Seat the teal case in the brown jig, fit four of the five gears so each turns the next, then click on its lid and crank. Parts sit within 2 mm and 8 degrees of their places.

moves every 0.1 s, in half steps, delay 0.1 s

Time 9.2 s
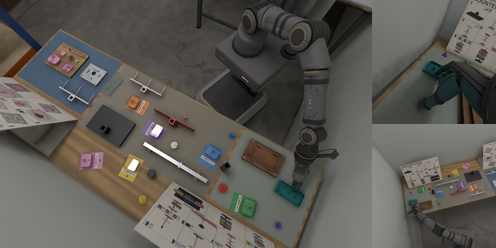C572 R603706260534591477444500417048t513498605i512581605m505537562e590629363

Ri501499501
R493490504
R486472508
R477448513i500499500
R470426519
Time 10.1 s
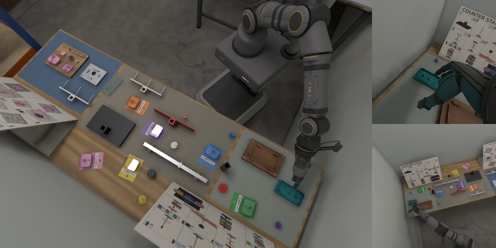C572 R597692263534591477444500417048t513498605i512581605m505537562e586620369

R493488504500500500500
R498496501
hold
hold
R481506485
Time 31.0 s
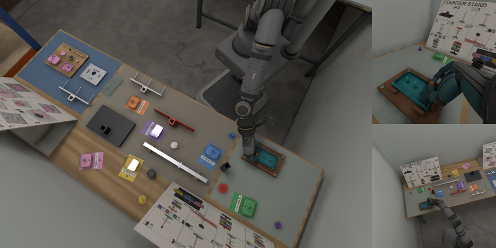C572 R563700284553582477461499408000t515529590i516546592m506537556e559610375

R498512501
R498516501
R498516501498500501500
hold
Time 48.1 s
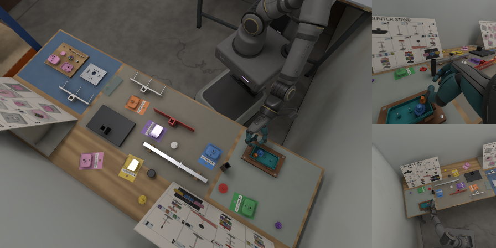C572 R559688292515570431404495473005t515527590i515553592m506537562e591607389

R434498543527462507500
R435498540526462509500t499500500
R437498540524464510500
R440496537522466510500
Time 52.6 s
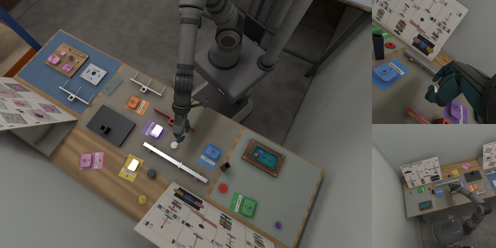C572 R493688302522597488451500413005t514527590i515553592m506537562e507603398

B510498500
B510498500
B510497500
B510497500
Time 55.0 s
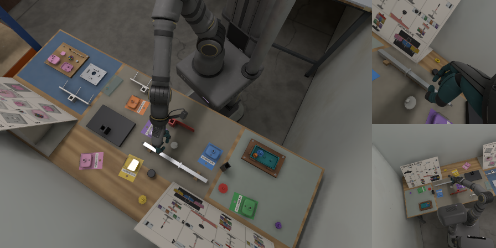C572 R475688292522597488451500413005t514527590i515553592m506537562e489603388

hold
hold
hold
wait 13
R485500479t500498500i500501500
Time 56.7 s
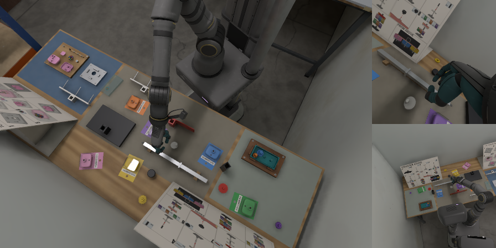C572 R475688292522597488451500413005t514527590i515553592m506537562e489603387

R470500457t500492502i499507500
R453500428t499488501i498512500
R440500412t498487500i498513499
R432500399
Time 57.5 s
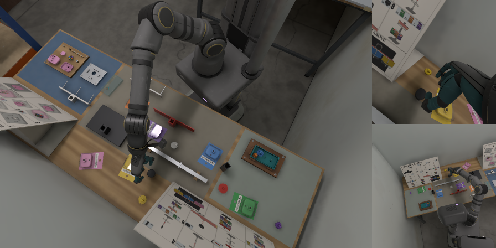C572 R458688266523597489452501413027t513512590i513567591m506537562e475618370

R432508397499502502500
R444538417
R459566441
R476578468e497572461
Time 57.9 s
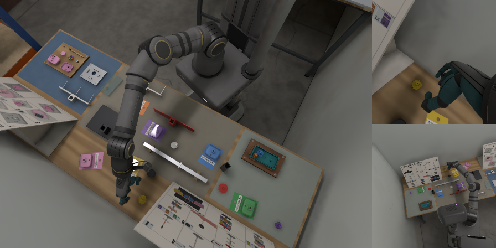C572 R447692250522597489451501413027t514512590i513567591m506537562e472634354

R490570486
R497546497
hold
R498506501
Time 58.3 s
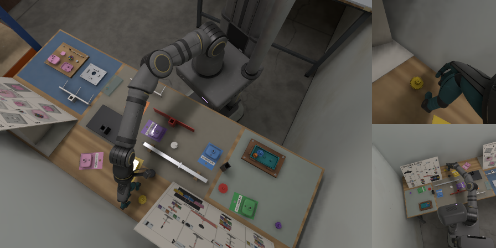C572 R445702247522597488451500413027t514512590i513567591m506537562e471644349

hold
hold
hold
R513506494
R526516488
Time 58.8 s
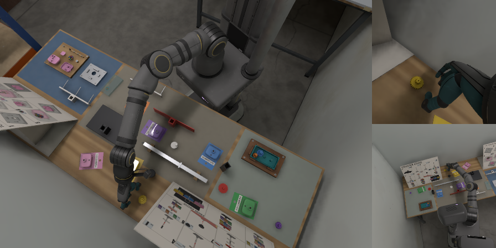C572 R445703246521597488451500413027t514512590i513567591m506537562e471644349

R531522486
R528524488
R522524491
R519524492
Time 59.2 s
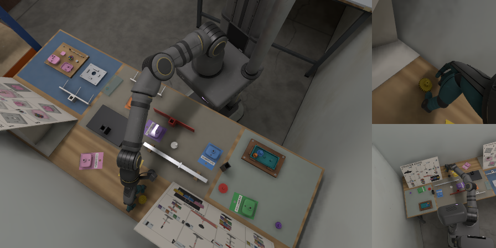C572 R450707244521597488451500413027t514512590i513567591m506537562e473644347

R511516497
hold
hold
hold
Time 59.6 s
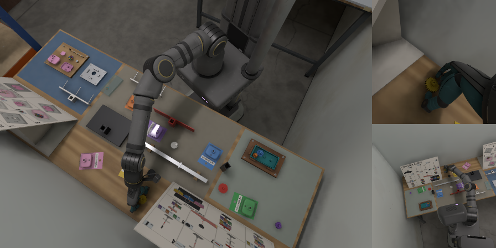C572 R452710243521597488451500413027t514512590i513567591m506537562e473645346

Rt500502500i500497500
R500498500t500504500i500495500
Rt500504500
Rt500503500i500495500
Rt500502500i500495500
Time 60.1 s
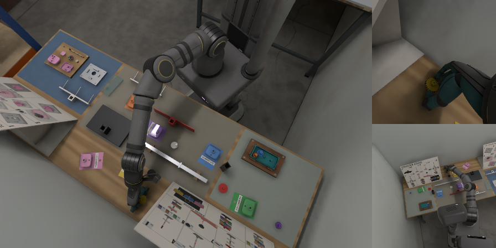C572 R452709243521597488451500413021t513515590i514563591m506537562e473645346

Ri500495500
Rt501502500i501495500
Rt500499500i500499500
Rt500502500i500498499m500500498
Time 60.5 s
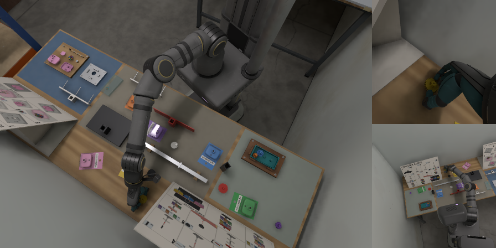C572 R452709243521597488451500413018t514516591i514558592m506537562e473645346

Rm500500497
Rt500504499i501496499
Rm500500497
hold
Rm500500497
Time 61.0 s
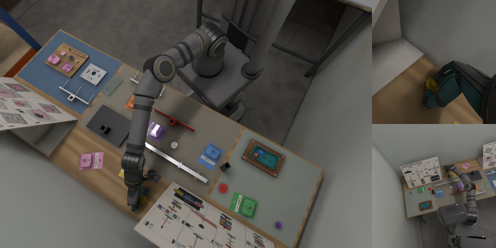C572 R452709243521597488451500413018t514517591i514559592m506537559e473645346

hold
hold
R498478501
R498454501
R498422501
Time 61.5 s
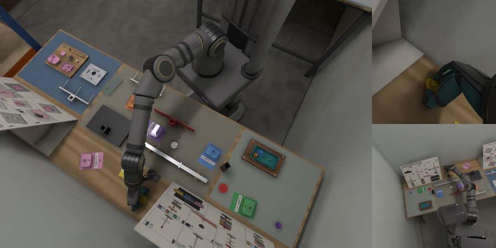C572 R452709243521597488451500413018t514518591i514559592m506537556e473645346

R501402502
R506382507
R515376516500502500500
R539394540499508498500e511412549
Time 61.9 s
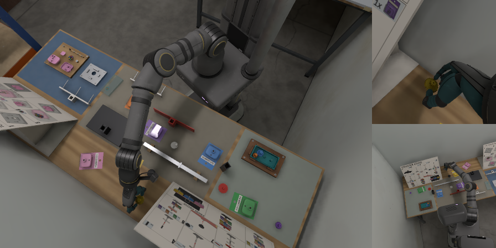C572 R452694243521597488451500413018t514518591i514559592m506537556e475639348

R564424566500514500500e520390573
R583460588500518500500
R594484599502520499500
R598498602501522498500
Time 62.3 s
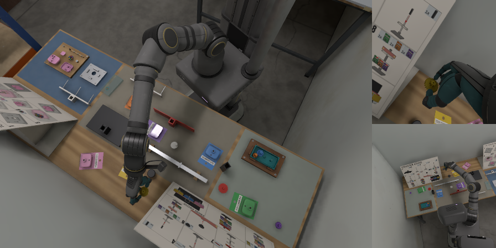C572 R461679252520597485445499416018t514518591i514559592m506537556e478621358

R598502602501522498500
R604502596501522498500
R609502586504522499500
R619502571504524499500
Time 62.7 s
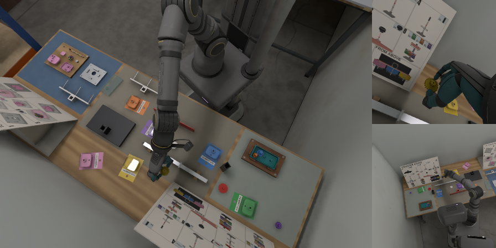C572 R478678269518597483435499424018t514518591i514559592m506537556e495604370

R627502554502524499500
R633500539502524499500
R636500528500522500500
R637500517500522500500
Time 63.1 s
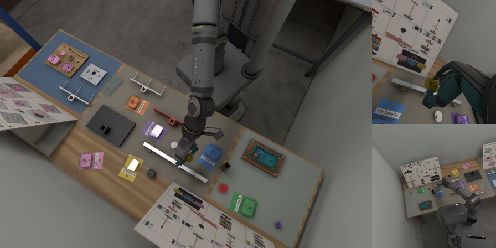C572 R500679279516597481425500434018t514518591i514559592m506537556e512598376

R639500510500522500500
R640500506501522498500e495512456
R640498506501522498500e492518440
R638498507500522500500e497526426
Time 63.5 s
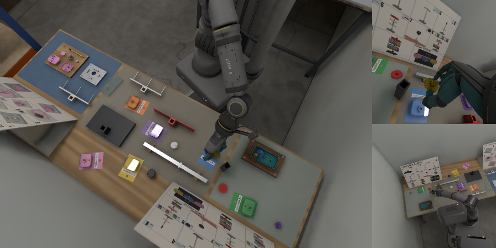C572 R524679281513597480417500445018t514518591i514559592m506537556e516598374

R638498507500520500500
R638500507500520500500
R638502507500520500500
R634514508500520500500
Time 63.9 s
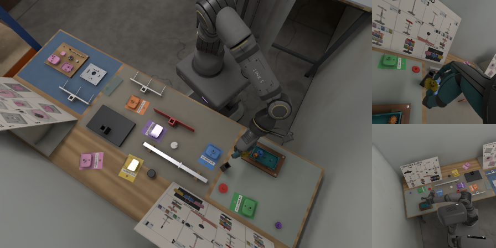C572 R548679282511597478410500456018t514518591i514559592m506537556e517603360

R623532507500520500500
R592568506500514500500
R556596504500508500500
R524602503499504498500e527550457
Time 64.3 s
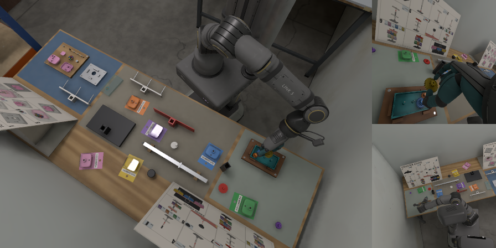C572 R569684283508597477406500466018t514518591i514559592m506537556e528613346

R507586502
R500556500
R498526501
hold
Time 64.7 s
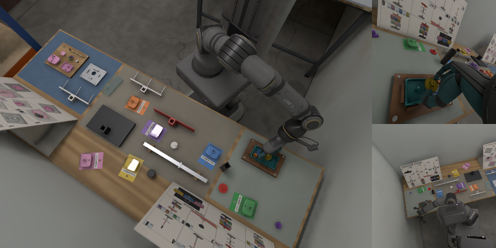C572 R572699283508597477405500468018t514518591i514559592m506537556e531621340

hold
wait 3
R498498501501500502500
R498500499501500504500
R498500499502500506500
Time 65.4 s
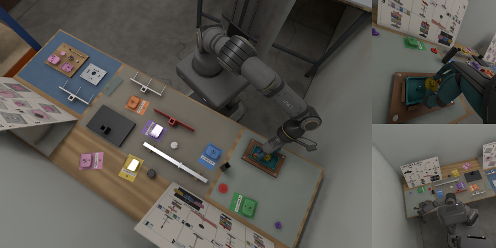C572 R572700283508597477405500468018t514518591i514559592m506537556e532621340

R498500499
R496502501499502504500
R498506501
R498508501
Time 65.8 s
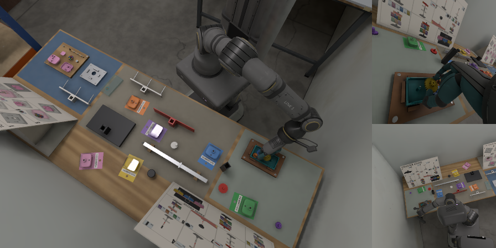C572 R572700283505597478405498468018t514518591i514559592m506537556e533622340

R498506501
R498504501
hold
hold
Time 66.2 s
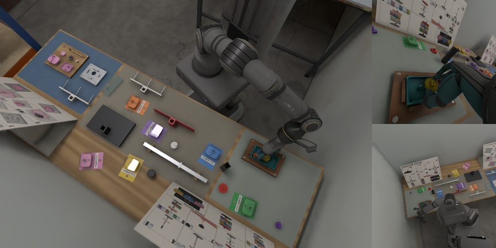C572 R572702283504597477405497469018t514518591i514559592m506537556e533623339

hold
R498502501501498498500
R498504501
R498508501
R498508501
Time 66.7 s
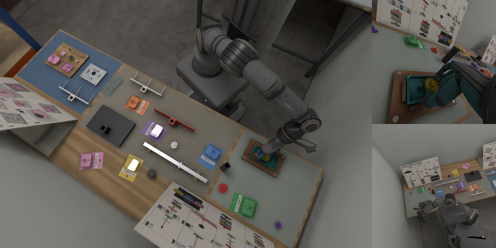C572 R572702283505597478405498468018t514518591i514559592m506537556e533623339

R498506501
hold
hold
hold
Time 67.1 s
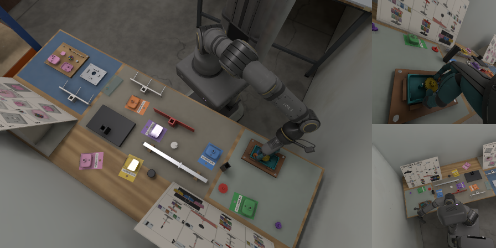C572 R572704283506597478405498468018t514518591i514559592m506537556e533623339

Rt500501500i500497499
Rt499500500i500499500
Rt500499500i500501500
Rt500498500i500502500
Rt500497500i500503500
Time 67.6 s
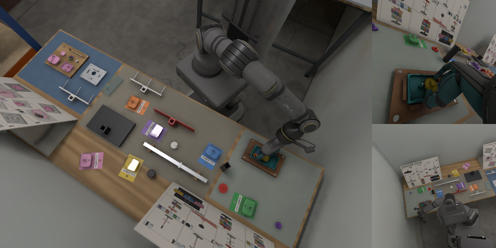C572 R572704283506597478405498468018t514517591i514559592m506537556e533623339

Rt500496500i500504500
Rt500496500
Rt500496500i500502500
Rt499497500
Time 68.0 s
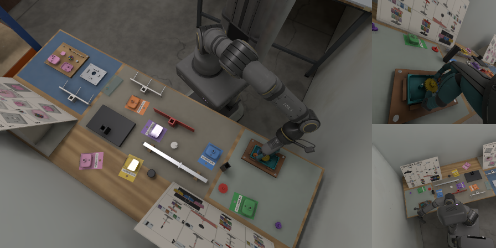C572 R572704283506597478405498468024t514513591i514564592m506537556e533623339

R498500501
R498492501
R498476501t500498500
R496460499
R491450497t500501500i499501500m500500502
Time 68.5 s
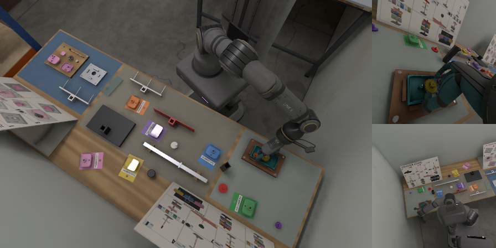C572 R572702283506597478405498468026t513511591i514564592m506537556e533623339

R488448493t500503500i499501499m500500504
R485450492m500500505
R485460492
Rm499500503
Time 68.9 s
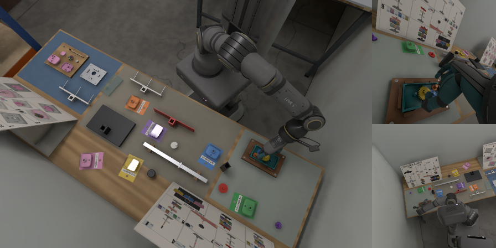C572 R571694282506597478405498468025t513513591i513565592m506537559e531619342

hold
Rm500500501
hold
hold
R498470501t500505500i500495500
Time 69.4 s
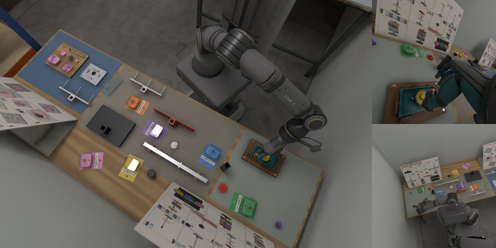C572 R570691281506597478405498468024t514514591i513565591m505537562e530618343

R493444498500498500500t501510500i501490500
R478436490497486497500t500502499i500498499m500500499e468468526
R458446479494474495500t500498500i500499500m499500500
R443468469489464493500t500499500i500497500
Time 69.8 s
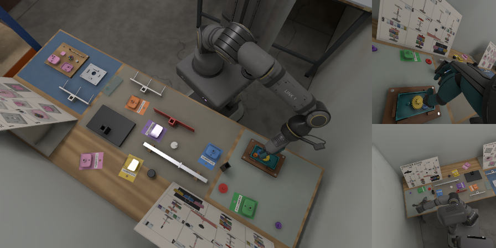C572 R568683280507597477407499464016t514519590i514560591m505537562e529615345

R437484465489458493500t500502500m500500501
R435494465489456493500t500504500
R433498466489454493500t500505500
R433498464489454491500t500501500i500499500
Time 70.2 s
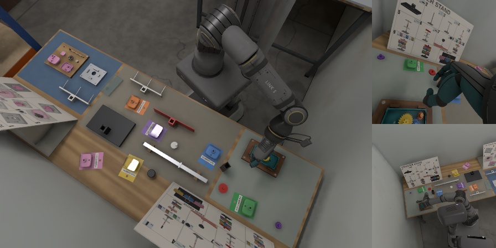C572 R558681274517595475418499442013t514520591i514556591m505537562e519608353

R433500464491454490500t500501499i500497499m500500498
R433500464492456488500t500501500i500500501m500500499
R433500464492456488500t500502499i500498499e450496521
R432498462492456488500t501501500i500501500m500500501e441506512
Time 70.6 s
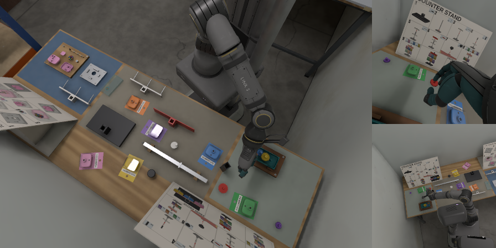C572 R547681267529593476437500423010t514523590i514555592m505537561e511604360

R434500461492454488500
R434500461494454487500
R434502461494456487500
R434510459493456485500
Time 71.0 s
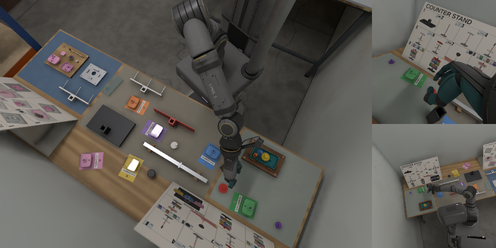C572 R538681262540590482457501410010t515523590i515555591m505537562e500606360

R436528461494458487500
R450562471495468489500
R468594484498480492500
R486600494499490496500e477558471
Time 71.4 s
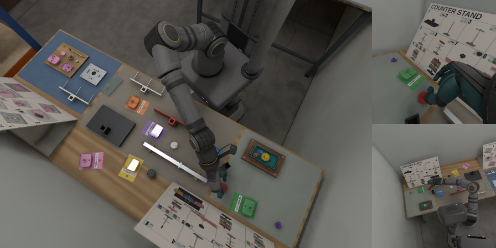C572 R527688255551586490481500402010t515523590i515556591m505537562e479623356

R496588499e494536475
R499554502e500518485
R499526502
hold
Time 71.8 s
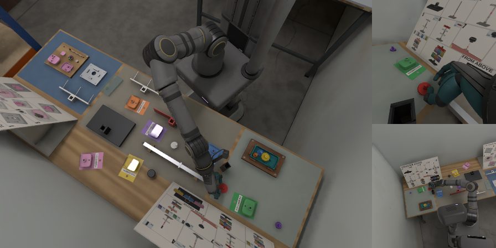C572 R526701255552585492484500401010t515523590i515556591m505537562e476631351

hold
hold
R511510495
R522522489498500501500
R524530489
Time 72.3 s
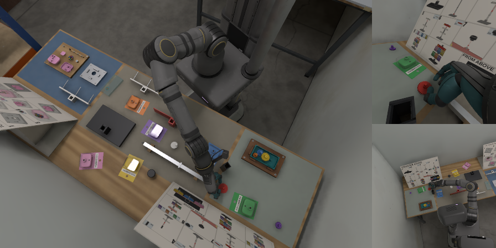C572 R526702255552585492484500401010t515523590i515556591m505537562e476631351

R518530490
R509520495
R504510499
hold
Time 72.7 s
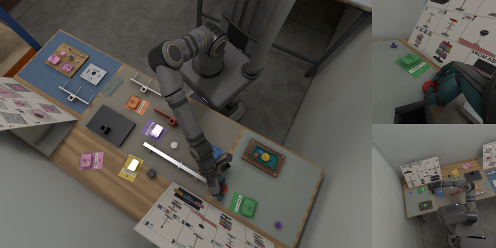C572 R530707253552585491484499401010t515523590i515556591m505537562e481631346

hold
hold
Rt500505500i500496500
hold
Ri501495500
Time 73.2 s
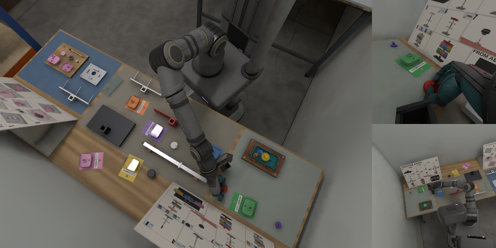C572 R530708253552585491484499401009t515524590i515555591m505537562e481631346

Ri501495500
Ri501495500
Rt500501500i500495500
Rt500502500i500495500
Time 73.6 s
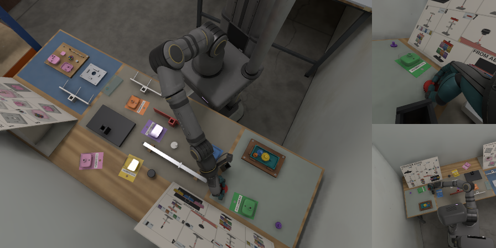C572 R530708253551585491484499401001t515528590i516549591m505537562e481631346

Rt500499500i500499500
Rt500501499i500498499m500500499
Rt500502498i500498498m500500497
Rt500504498i501497498
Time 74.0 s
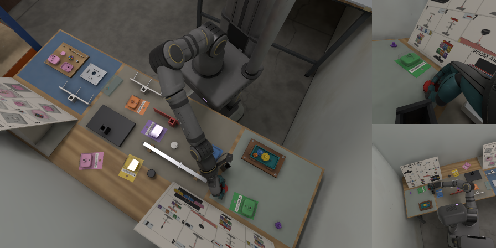C572 R530708253552585491484499401001t515528590i515547592m505537561e481631346

Rt500504499m500500497
Rm500500497
hold
Rm500500498
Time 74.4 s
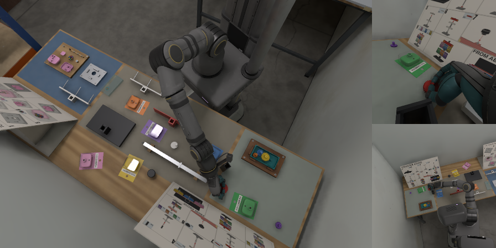C572 R530708253551585491484499401001t515528590i516547592m505537557e481631346

hold
R498496501
R498480501
R498458501
R498432501
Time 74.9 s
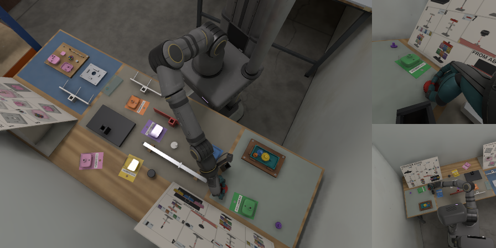C572 R530706253551585491484500401000t515529590i516547592m505537556e481631346

R503416503
R517406509500496500500
R539406518500490500500
R569430529500482500500e503486510
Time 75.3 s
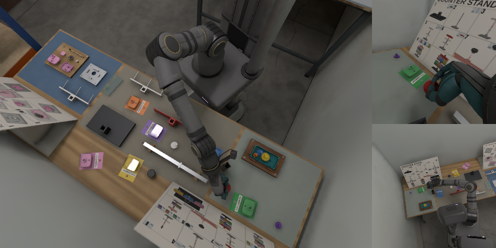C572 R532692253551585492485499401000t515529590i516547592m505537556e479628350

R594460541500476500500e510492497
R607486551500472500500
R612494558500472500500
R609498563500472500500
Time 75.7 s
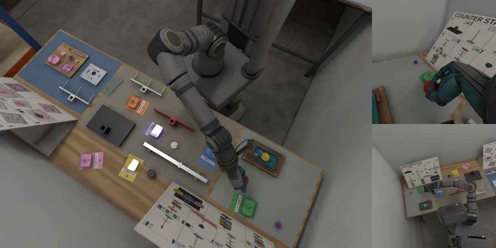C572 R548685260552586499498499400000t515529590i516547592m505537556e481625351

R609498565502472499500
R607498566502472499500e526494484
R603504565500472500500e528496481
R589526559500476500500e533498478
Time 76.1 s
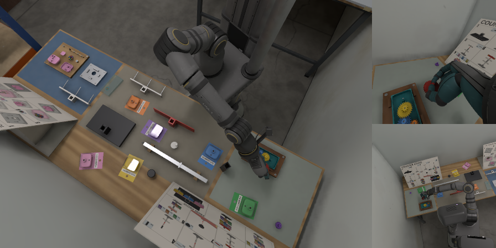C572 R567685271551586508515500401000t515529590i516547592m505537556e486622349

R570550546499482498500e538500474
R542566529499488498500e537502476
R519564515
R504544505500498500500i500497499
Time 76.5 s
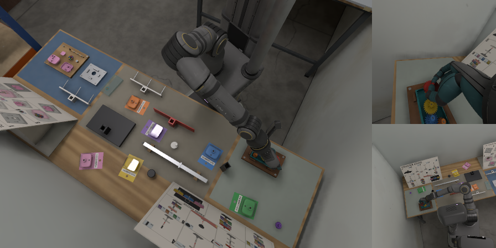C572 R578694279550586513525500403000t515529590i516547592m505537556e492622345

Rt501502499
Rm500500501
hold
hold
